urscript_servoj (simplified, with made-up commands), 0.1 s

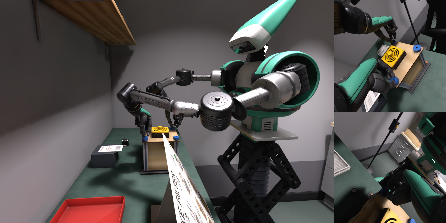R joints 93 26 -99 88 118 -109 -134, 377 -102 190, -1 -1 -100, -95 -31 2, 10, tips 12 37 124, 23 58 125, 6 65 129, -10 41 66, -21 39 60. L joints 71 18 -59 60 97 -92 -76, 518 37 188, 0 0 -100, 40 92 0, 8, tips 15 -36 124, 24 -59 126, 6 -58 125, -10 -40 66, -21 -39 59. Torso joints 365. Base. Camera 473 797 450, -7 -98 -21, -100 7 0
right: servoj([1.6253, 0.4561, -1.7359, 1.5300, 2.0631, -1.9012, -2.3417])
right: rq_move(229)
right: set_thumb([0.012, 0.037, 0.124])
right: set_index([0.023, 0.058, 0.125])
right: set_middle([0.006, 0.065, 0.129])
right: set_ring([-0.010, 0.041, 0.066])
right: set_little([-0.021, 0.039, 0.060])
left: servoj([1.2322, 0.3162, -1.0254, 1.0496, 1.6905, -1.6004, -1.3216])
left: rq_move(235)
left: set_thumb([0.015, -0.036, 0.124])
left: set_index([0.024, -0.059, 0.126])
left: set_middle([0.006, -0.058, 0.125])
left: set_ring([-0.010, -0.040, 0.066])
left: set_little([-0.021, -0.039, 0.059])
set_torso([0.365])
set_base([0.000, 0.000, 0.0000])

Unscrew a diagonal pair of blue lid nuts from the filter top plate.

right: servoj([1.6040, 0.5664, -1.7148, 1.5410, 2.1702, -1.7313, -2.0054])
right: rq_move(226)
right: set_thumb([0.014, 0.036, 0.125])
right: set_index([0.024, 0.058, 0.125])
right: set_middle([0.007, 0.063, 0.128])
right: set_ring([-0.010, 0.041, 0.065])
right: set_little([-0.021, 0.039, 0.059])
left: servoj([1.1228, 0.4796, -1.0097, 1.3562, 1.5481, -1.3228, -0.8013])
left: rq_move(233)
left: set_thumb([0.015, -0.035, 0.125])
left: set_index([0.024, -0.058, 0.126])
left: set_middle([0.006, -0.059, 0.125])
left: set_ring([-0.010, -0.041, 0.066])
left: set_little([-0.021, -0.040, 0.059])
set_base([0.000, 0.000, -0.0007])
